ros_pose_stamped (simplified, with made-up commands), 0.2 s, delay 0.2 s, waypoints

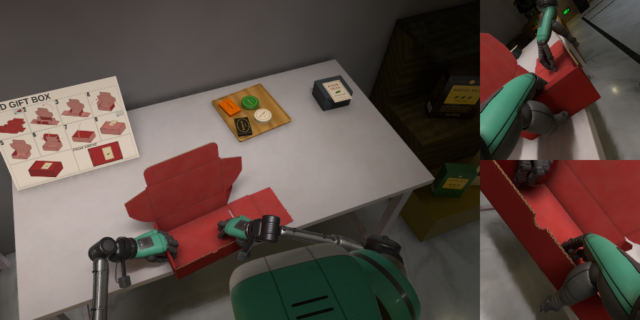R 454 -123 14, 0 2 -100, 96 27 0, 95, tips 15 -6 125, 22 104 125, 4 105 122, -12 98 122, -28 98 106. L 532 70 25, -5 -26 -96, 15 95 -26, 4, tips 16 -41 123, 21 -60 124, 4 -61 122, -12 -61 121, -27 -66 109. Base. Camera -18 216 1174, 50 -37 -78, -59 -81 1
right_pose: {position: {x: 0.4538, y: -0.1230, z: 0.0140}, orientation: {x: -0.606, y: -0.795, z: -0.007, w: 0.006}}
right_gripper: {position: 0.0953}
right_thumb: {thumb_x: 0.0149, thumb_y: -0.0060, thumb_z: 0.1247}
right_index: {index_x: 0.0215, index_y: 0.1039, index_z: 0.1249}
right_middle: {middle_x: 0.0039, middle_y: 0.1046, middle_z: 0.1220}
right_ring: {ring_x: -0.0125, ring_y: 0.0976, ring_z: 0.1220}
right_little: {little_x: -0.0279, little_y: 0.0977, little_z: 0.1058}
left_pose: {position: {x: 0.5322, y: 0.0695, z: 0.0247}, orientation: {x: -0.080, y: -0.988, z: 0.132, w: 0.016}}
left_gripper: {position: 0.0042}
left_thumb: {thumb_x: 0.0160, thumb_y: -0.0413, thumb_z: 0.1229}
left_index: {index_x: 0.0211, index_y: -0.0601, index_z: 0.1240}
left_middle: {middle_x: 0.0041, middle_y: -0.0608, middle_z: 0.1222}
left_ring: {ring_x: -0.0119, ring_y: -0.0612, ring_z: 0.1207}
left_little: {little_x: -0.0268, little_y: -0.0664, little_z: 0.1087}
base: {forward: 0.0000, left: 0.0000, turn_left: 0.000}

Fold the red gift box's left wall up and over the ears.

right_pose: {position: {x: 0.4492, y: -0.1242, z: -0.0018}, orientation: {x: -0.602, y: -0.798, z: 0.013, w: 0.028}}
right_gripper: {position: 0.0811}
right_thumb: {thumb_x: 0.0149, thumb_y: -0.0070, thumb_z: 0.1247}
right_index: {index_x: 0.0204, index_y: 0.0992, index_z: 0.1256}
right_middle: {middle_x: 0.0037, middle_y: 0.0990, middle_z: 0.1270}
right_ring: {ring_x: -0.0125, ring_y: 0.1016, ring_z: 0.1220}
right_little: {little_x: -0.0279, little_y: 0.1007, little_z: 0.1048}
left_pose: {position: {x: 0.5354, y: 0.0696, z: 0.0292}, orientation: {x: -0.067, y: -0.986, z: 0.154, w: 0.012}}
left_gripper: {position: 0.0000}
left_thumb: {thumb_x: 0.0171, thumb_y: -0.0714, thumb_z: 0.1069}
left_index: {index_x: 0.0202, index_y: -0.0485, index_z: 0.1190}
left_middle: {middle_x: 0.0041, middle_y: -0.0568, middle_z: 0.1203}
left_ring: {ring_x: -0.0118, ring_y: -0.0594, ring_z: 0.1200}
left_little: {little_x: -0.0269, little_y: -0.0640, little_z: 0.1086}
